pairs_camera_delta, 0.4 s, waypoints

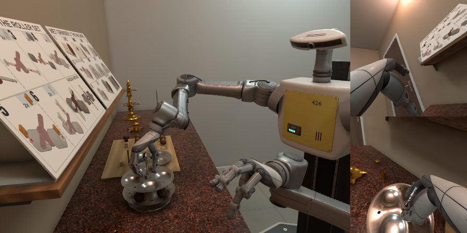R -104 202 917, 15 99 3, -92 15 -36, 34, tips 15 26 134, 26 76 136, 7 76 135, -11 43 71. L 105 178 533, -74 60 -30, 32 71 63, 104, tips 9 10 133, 25 -111 135, 7 -113 136, -11 -44 71. Base. Camera 558, -5 -96 -27

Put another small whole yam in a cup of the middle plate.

R: position x=-14 y=-34 z=+44 rotation rx=+2.2 ry=+4.1 rz=+1.4 grip=+13 thumb thumb_x=-1 thumb_y=-7 thumb_z=+0 index index_x=+0 index_y=+7 index_z=+0 middle middle_x=+0 middle_y=+7 middle_z=+0 ring ring_x=+0 ring_y=+0 ring_z=+0 | L: position x=+0 y=+0 z=+0 thumb thumb_x=+0 thumb_y=+0 thumb_z=+0 index index_x=+1 index_y=-2 index_z=-1 middle middle_x=+0 middle_y=+1 middle_z=+0 ring ring_x=+0 ring_y=+0 ring_z=+0 | base forward=+0 left=+0 turn_left=+0.0
